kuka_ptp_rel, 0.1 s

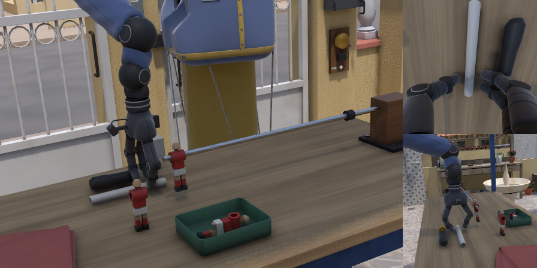R joints 100 34 -123 74 -65 16 -69, 914 -348 840, -1 1 -100, -94 -35 1, 44, tips 0 -34 176, 15 33 178, -15 32 178. Torso joints 692. Camera 2247 -328 1378, -95 9 -31, 12 99 -7

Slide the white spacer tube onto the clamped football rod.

PTP_REL {A1 -0.32, A2 -0.08, A3 -0.03, A4 -0.23, A5 0.24, A6 -0.10, A7 -0.06}
GRIP(37.5)
SET_thumb({thumb_x 0.0, thumb_y 1.6, thumb_z -0.4})
SET_index({index_x 0.0, index_y -2.6, index_z -0.5})
SET_middle({middle_x 0.0, middle_y -1.4, middle_z 0.0})
